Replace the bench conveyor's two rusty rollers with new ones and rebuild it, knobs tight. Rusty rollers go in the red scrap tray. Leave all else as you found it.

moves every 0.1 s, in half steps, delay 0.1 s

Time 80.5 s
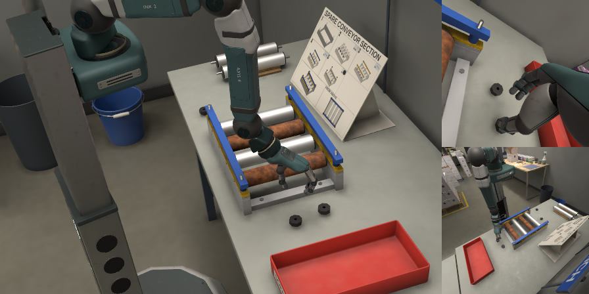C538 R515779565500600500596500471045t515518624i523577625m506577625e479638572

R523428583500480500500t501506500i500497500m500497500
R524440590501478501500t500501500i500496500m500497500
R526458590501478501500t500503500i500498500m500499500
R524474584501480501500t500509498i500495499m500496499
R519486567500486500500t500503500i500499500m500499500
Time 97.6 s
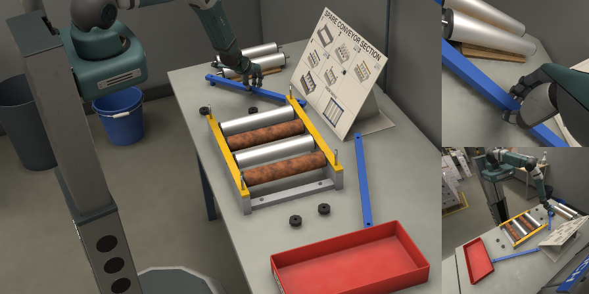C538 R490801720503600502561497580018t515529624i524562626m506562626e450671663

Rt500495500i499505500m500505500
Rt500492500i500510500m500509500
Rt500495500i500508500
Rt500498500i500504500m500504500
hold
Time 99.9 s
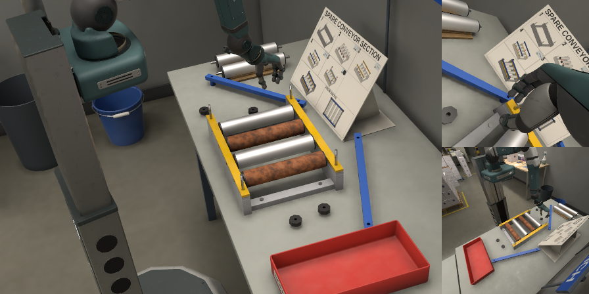C538 R505772681502600502580498559034t515522624i523571626m506571626e466635646

R529500437499514501500
R531500436500514500500
R529500443500512500500
R524500456500510500500
R521502464500508500500
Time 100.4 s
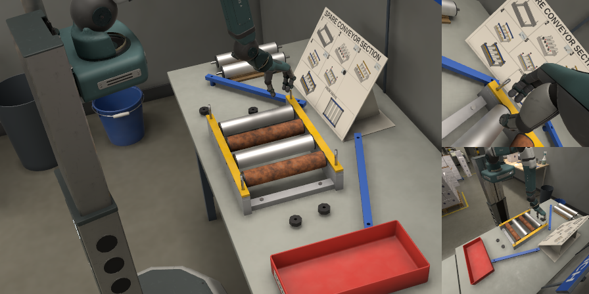C538 R513772666501600501587499550034t515522624i523571626m506571626e471635637

R529508451499512501500
R541514435499516501500
R549522424500518500500
R553530416500520500500
R552532418500520500500
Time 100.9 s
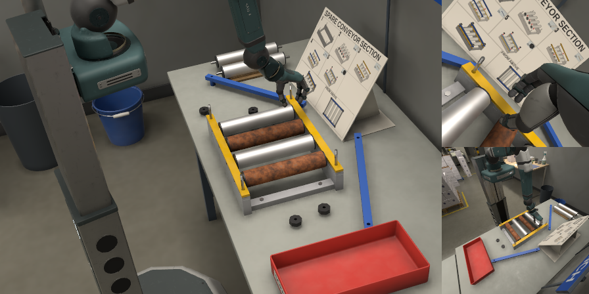C538 R523776650501600500593499537034t515522624i523571626m506571626e477640626

R548530425500518500500
R536522442500514500500
R525514460500508500500
R513506479
R503502492
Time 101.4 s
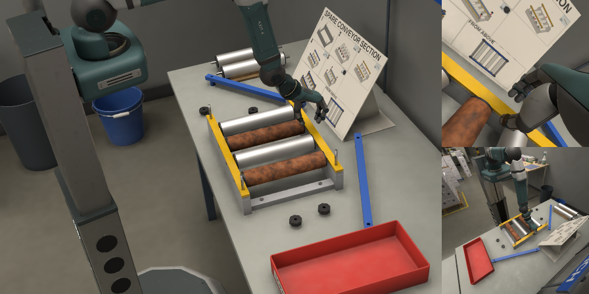C538 R533783635500600500597500525034t515522624i523571626m506571626e481646618

R500500497500500500500
hold
R501502499
R501514499
R501526501
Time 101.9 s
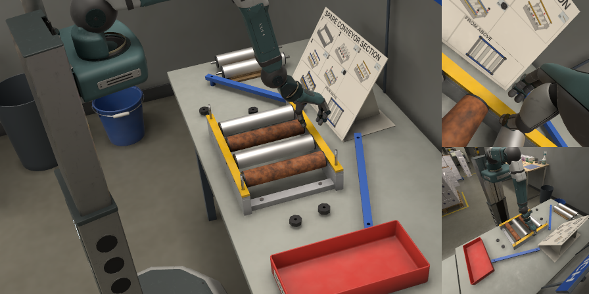C538 R533783635500600500597500525034t515522624i523571626m506571626e481647618

R501532501
R500530500
R499518499
hold
R500500500
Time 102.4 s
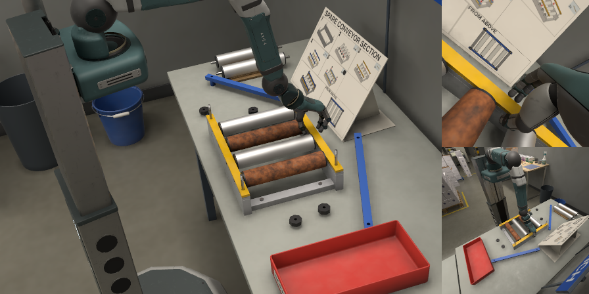C538 R533790635500600500597500525034t515522624i523571626m506571626e482653618

Rt500507500i500493500m500494500
Rt500502500i500498500m500499500
Rt501507499i500496499m500496499
Rt500504500i500494500m500494500
Ri500495500m500495500
R500500500t500498500i500495500m500495500
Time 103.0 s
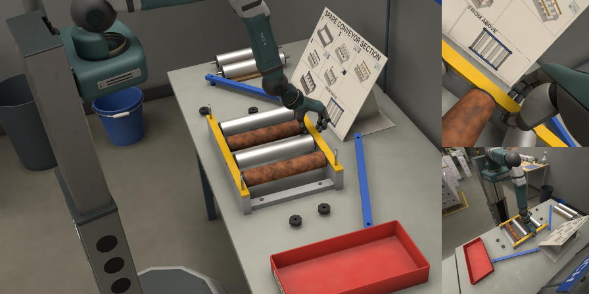C538 R533790635500600500597500525022t515528624i523565626m506565625e482653618

Rt500503499i500498499m500499499
Rt501510497i500496498m500497498
Rt501516496i499494498m500495498
Rt501516496i499493498m500494498
R500498500
R500494500i499492498m500493497
R500488500
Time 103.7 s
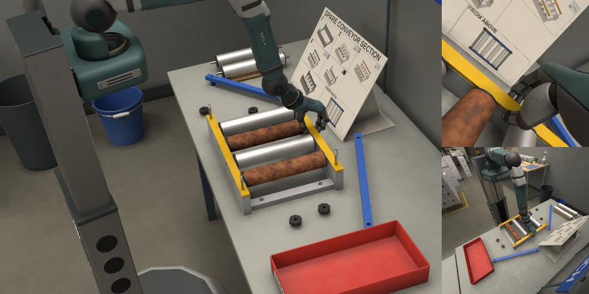C538 R533790635500600500597500525019t515530624i524564625m506564625e482653618

R500484500
R500484500
R500488500
hold
hold
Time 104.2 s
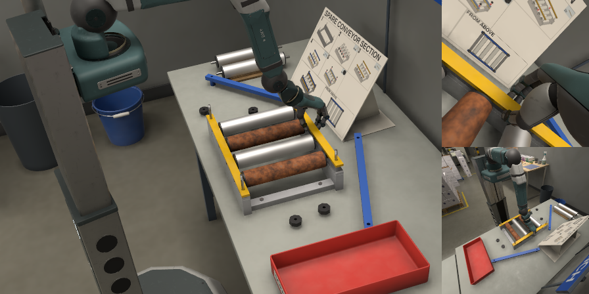C538 R533787635500600500597500525019t515529624i524563626m507564625e481650618

hold
R500490500
R500484500
R500486500
hold
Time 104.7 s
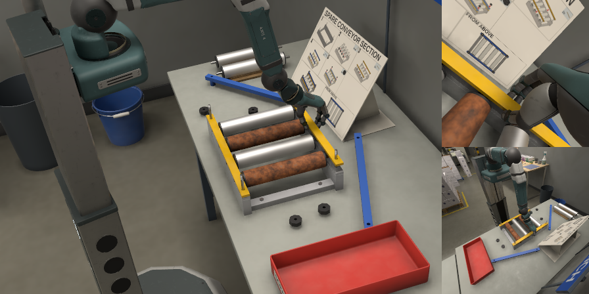C538 R533785635500600500597500525019t515529624i524563626m507564625e481648618

hold
hold
R500494500
R500488500
R500486500
R500486500
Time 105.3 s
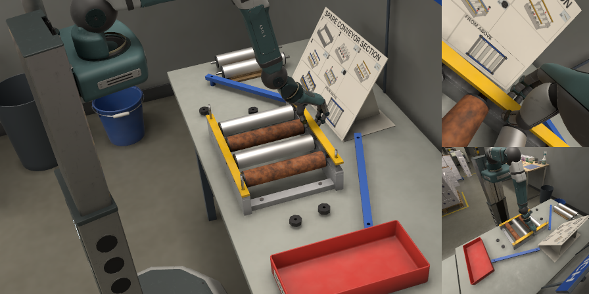C538 R533783635500600500597500525019t515529624i524563626m507564625e481646618

R500490500
hold
hold
Rt502514496
hold
R499494499
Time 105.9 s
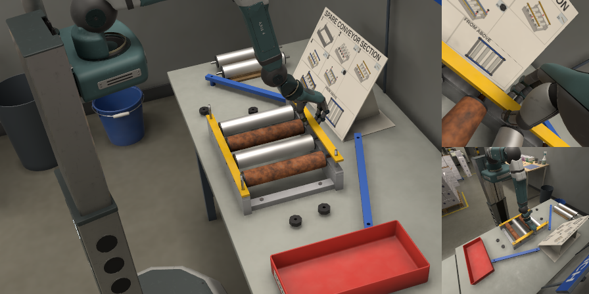C538 R533782635500600500597500525019t516529624i524563626m507564625e481645618

R499488499
R500486500
R500486500
R500490500
hold
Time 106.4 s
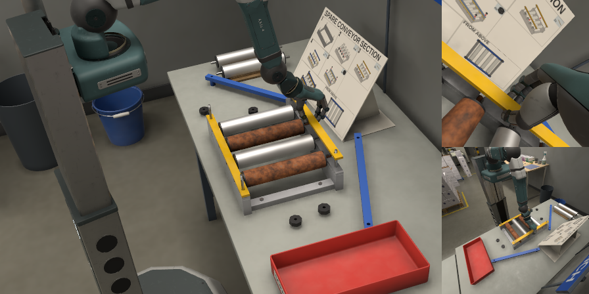C538 R533779635500600500597500525019t516529624i524563626m507564625e481642618

hold
R500492500
R500484500
R499478499
R499480499
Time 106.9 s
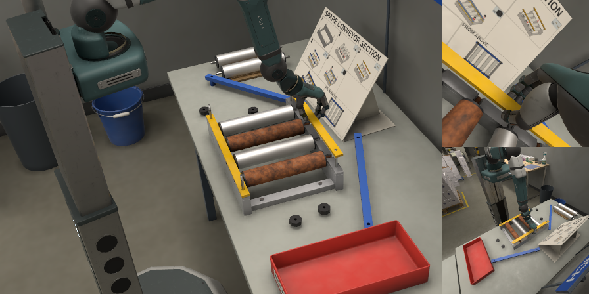C538 R533776635500600500597500525019t516529624i524563626m507564625e480640617

R501488499
R500496500
hold
hold
R499490499
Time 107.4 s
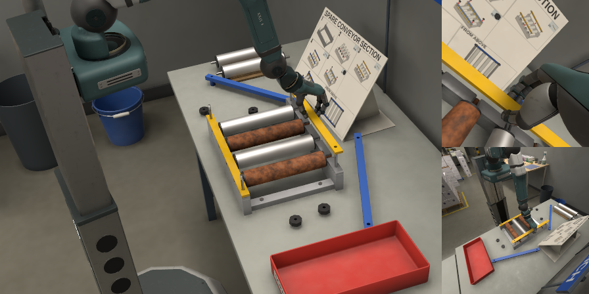C538 R533775635500600500597500525019t516529624i524563626m507564625e480638617

R499482499
R500486500
R500494500
R500498500
hold
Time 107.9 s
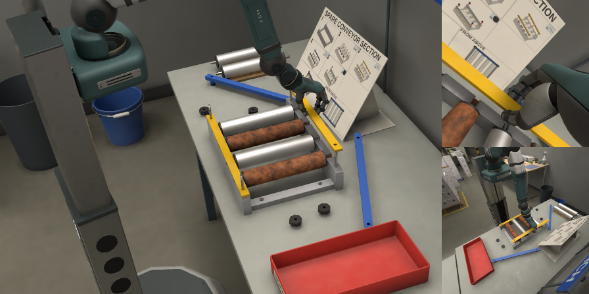C538 R533773635500600500597500525019t516529624i524563626m507564625e480636617

R500496500
R500490500
R500484500
R500486500
hold
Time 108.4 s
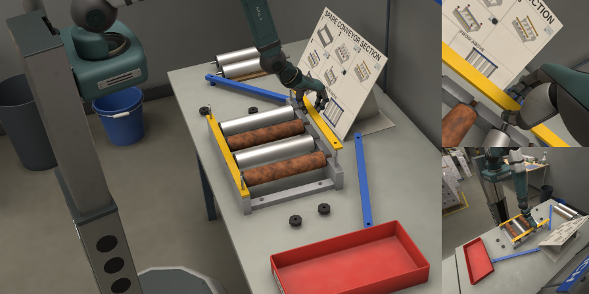C538 R533770635500600500597500525019t516529624i524563626m507564625e479634617

hold
hold
R504492493500502500500
R509488483500504500500
R521492464500508500500
R533496442500512500500
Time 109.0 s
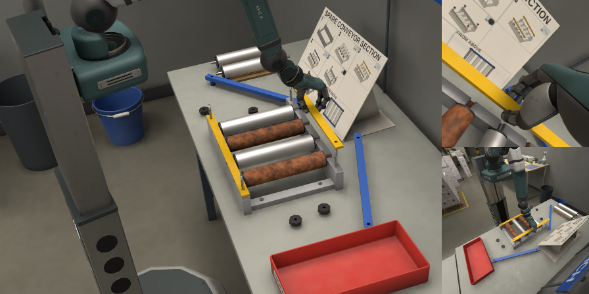C538 R534769632500600500597500522019t516529624i524563626m507563625e479633614

R544500424500516500500
R551500408500520500500
R553500401500520500500
R556500402499520499500
R556506402499518499500
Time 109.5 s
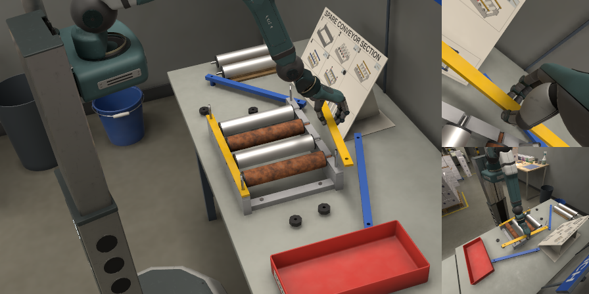C538 R548769610500600500600500506019t516529624i524563626m507563625e482638601

R553514401499518499500
R549534408499516499500
R544554421499514499500
R532572443499510499500
R518580464499506499500
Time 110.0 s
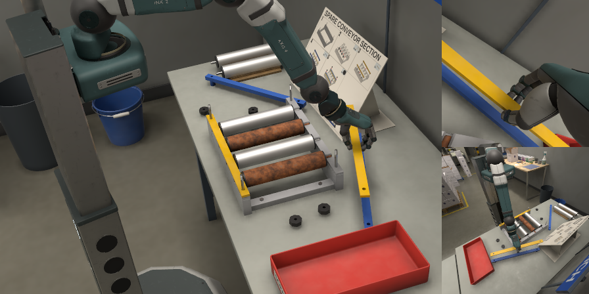C538 R562779587500600500600500491019t516529624i524563626m507563625e484656589

R506568483
R502546493
R499522499
Ri499491497m499494498
R499500501
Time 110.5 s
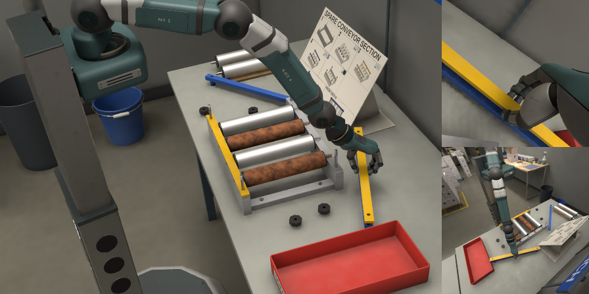C538 R563792583500600500599500490019t516529624i524563626m507563625e483668588

hold
R500502500
R501512501
R501522504
R501524504
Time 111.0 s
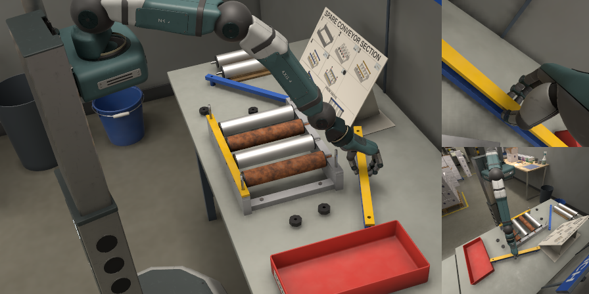C538 R563795584500600500599500490019t516529624i524563625m506564625e482672588

R499522501500500500500t501511497i499494498m500496498
Rt500504499i500498499m500498499
R500502500t500499500i500501500m500501500
Rt500497500i500503500m500503500
Rt500495500i500505500m500505500
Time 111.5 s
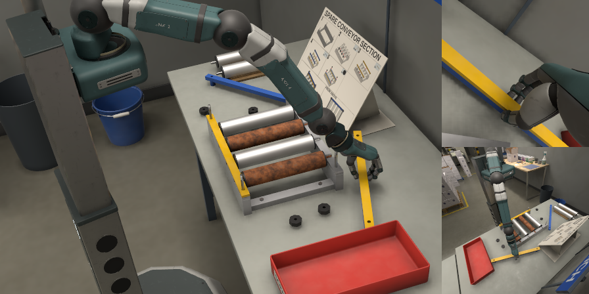C538 R563798584500600500599500490022t516528624i524564625m506564625e481675588

Rt500494500i500508500m500507500
Rt500496500i500505500m500505500
hold
hold
hold
Ri499500500
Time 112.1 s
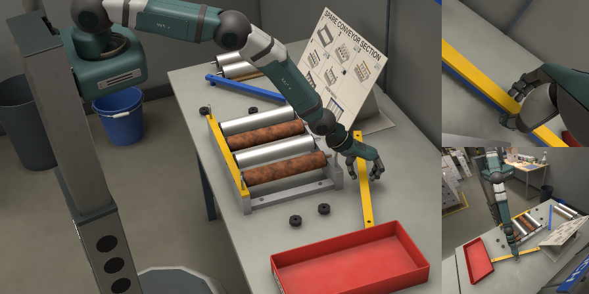C538 R563798584500600500599500490034t515522624i524571625m506571625e481675588

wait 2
R500484500
R500464500
R500440500
R500422500
R496410501
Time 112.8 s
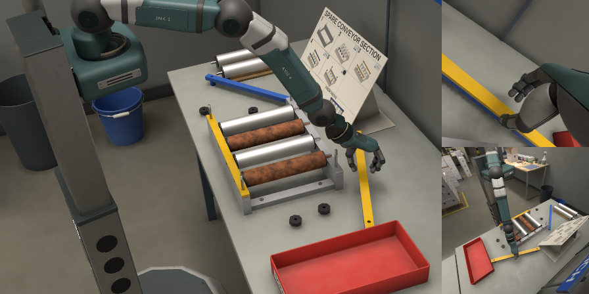C538 R563786584501600500599499490034t515522624i523571625m506571625e484662588

R490408504
R470420512
R445436521501498501500
R423458528500496503500
R408476534500496503500
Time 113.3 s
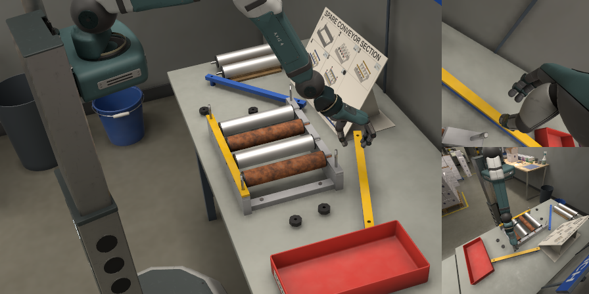C538 R552767588501600500600499491034t515522624i523571625m506571625e482636590

R402490536501494501500
R400498536501494501500
R400500536500494503500
R401500537500492503500
R400502539500492500500
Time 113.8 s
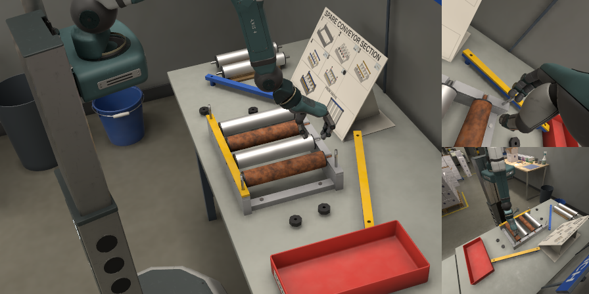C538 R525765597500600500600500497034t515522624i523571625m506571625e479626594

R401502537500492500500
R401502537501492501500
R401502537501490501500
R401502537500488503500
R401502537501488501500
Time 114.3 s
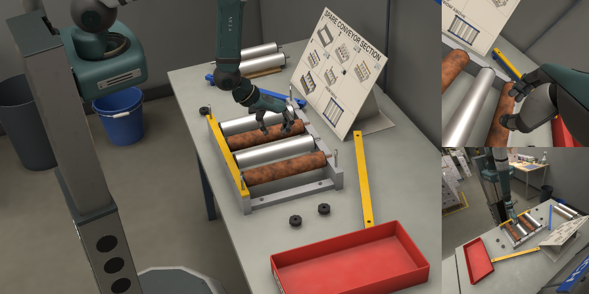C538 R497765606500600500600500506034t516522624i523571625m506571625e479625602

R401502537500486500500
R401508537500484500500
R407524538501484501500
R414540534501484501500
R434556526501486501500
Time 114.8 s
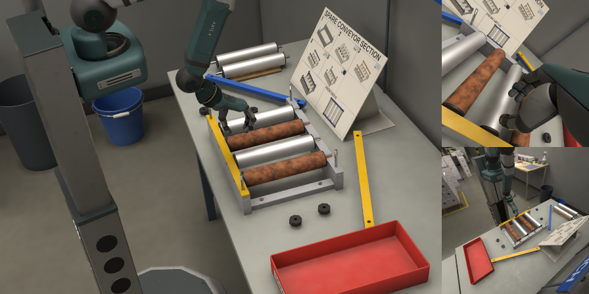C538 R472770615500600500598500520034t516522624i523571625m506571625e481637613

R456566517501490501500
R478558509
R491540505500498500500
R497520503
R499506501
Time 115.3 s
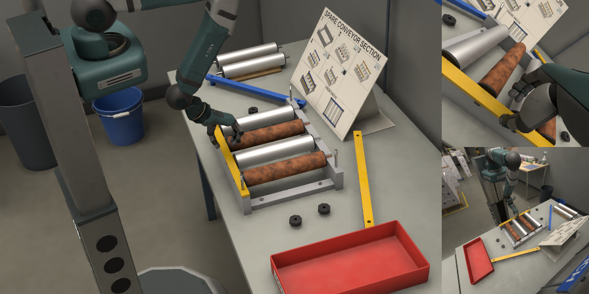C538 R465783618500600500597500524034t516522624i523571625m506571625e481654618

hold
hold
R501514499
R500528497
R499532499
R500530500
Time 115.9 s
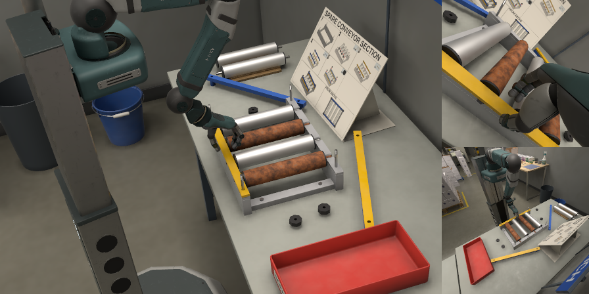C538 R465787618500600500597500524034t516522624i523571625m506571625e481659618

R500518500
R500506500
hold
Rt500511500i500488500m500489500
hold
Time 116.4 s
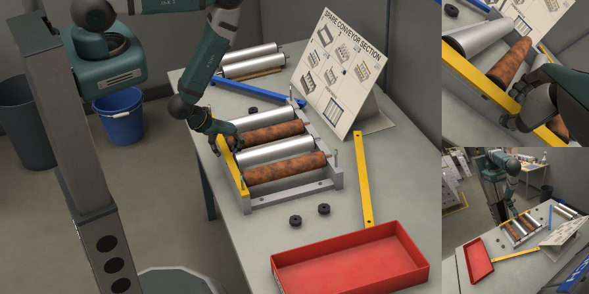C538 R465790618500600500597500524034t516522624i523571625m506571625e481661618

Rt500508500i500492500m500492500
Rt500503499i500500499m500501499
Rt501509497i499498498m500499498
Rt501514495i499495497m500496497
R500496500t501513496
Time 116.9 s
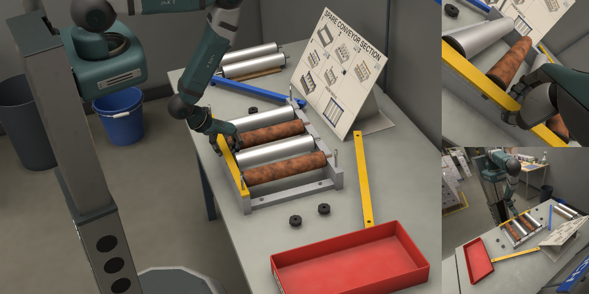C538 R465790618500600500597500524020t516529624i524564625m506565625e481661618

R500490500t501514496i499492498m500493498
R500486500
R500484500
R500488500
R500492500
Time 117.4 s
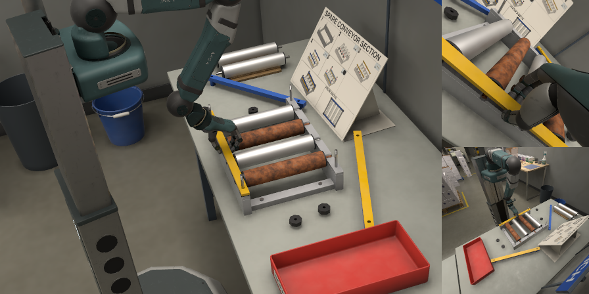C538 R465787618500600500597500524019t516530624i524564625m506564625e481658618

hold
hold
hold
R500494500
R500488500
R500486500
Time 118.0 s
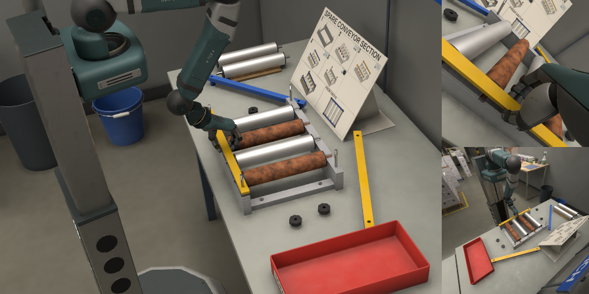C538 R465786618500600500597500524019t516530624i524564625m506564625e482657618

R500486500
R500490500
hold
hold
R500494500
R499488499
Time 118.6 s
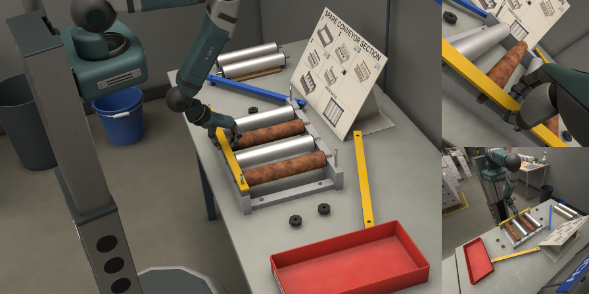C538 R465784618500600500597500524019t516530624i524564625m506564625e482655618

R499486499
R500486500
R500490500
R500496500
hold
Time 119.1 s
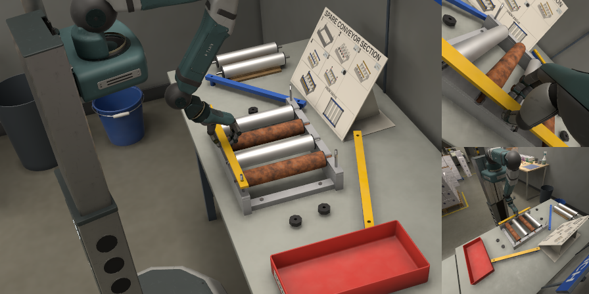C538 R465781618500600500597500524019t516530624i524564625m506564625e482652618

hold
R500490500
R500480500
R500476500
R500478500
R500486500
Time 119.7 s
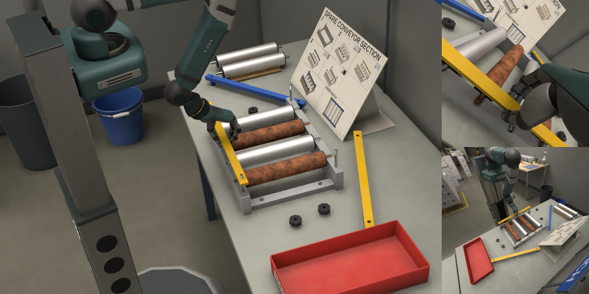C538 R465777618500600500597500524019t516530624i524564625m506564625e481648618

hold
hold
hold
R500490500
R500480500
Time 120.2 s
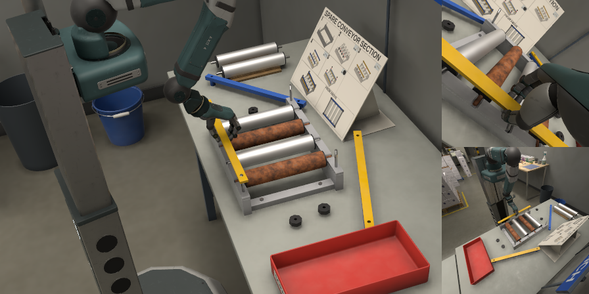C538 R465776618500600500597500524019t516530624i524564625m506564625e481646618

R500476500
R500478500
R499486499
R500494500
hold
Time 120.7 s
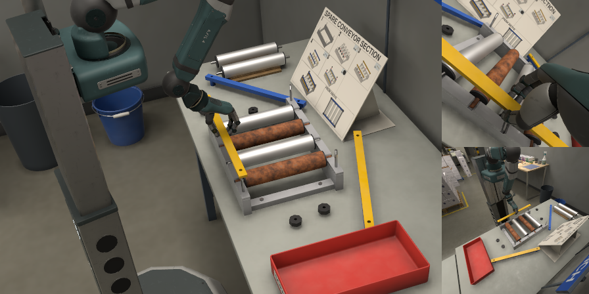C538 R465772618500600500597500524019t516530624i524564625m506564625e481642618

hold
R500486500
R501474504500498500500
R511476520500494500500
R523484542500486500500
R533490565500480500500
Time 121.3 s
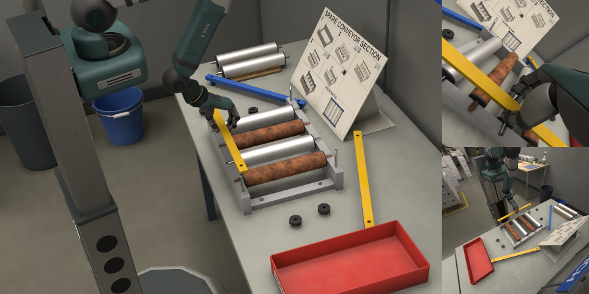C538 R467768621500600500596500528019t516530624i524564625m506564625e478635621

R541494582500476500500
R545496592501476499500
R545498598501478499500
R542498601500478500500
R537498602500480500500
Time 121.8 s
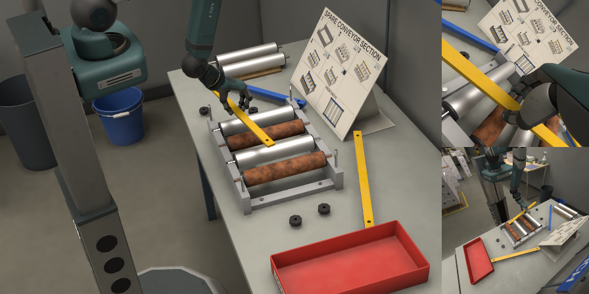C538 R478767644500600500588500548019t516530624i524564625m506564625e469627637

R533496603501482499500
R526496604501482499500
R520498604501482499500
R517498607501482499500
R513498608500482500500
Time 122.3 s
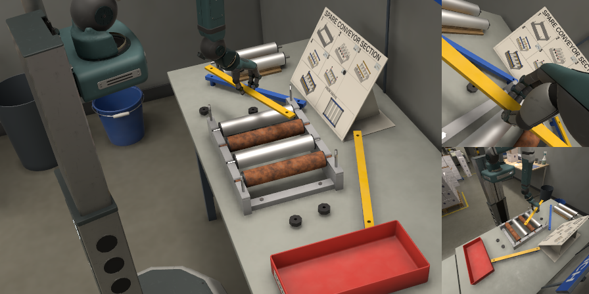C538 R486767672501600501578499563019t516530624i524564625m506564625e461627648

R507498608500482500500
R506498606501484499500
R506500606501486499500
R508510605501486499500
R506524601501488499500
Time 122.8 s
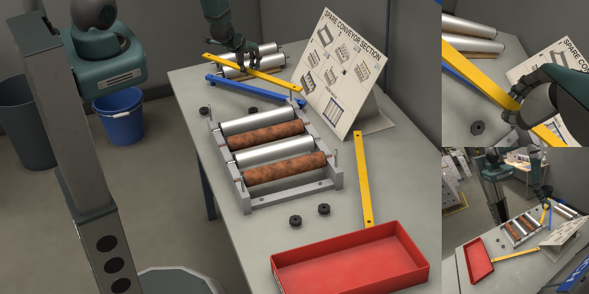C538 R489768701501600500567499574019t516530624i524564625m506564625e453632658

R505550585503490500500
R505572567503494500500
R503582541501496499500
R499580520501498499500
R498564504
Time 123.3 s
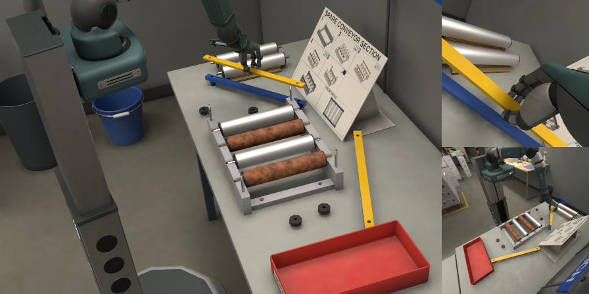C538 R490785720501600500561499579019t516530624i524564625m506564625e451655664

R500544500i499494498m499493497
R501522499
hold
hold
R499498499
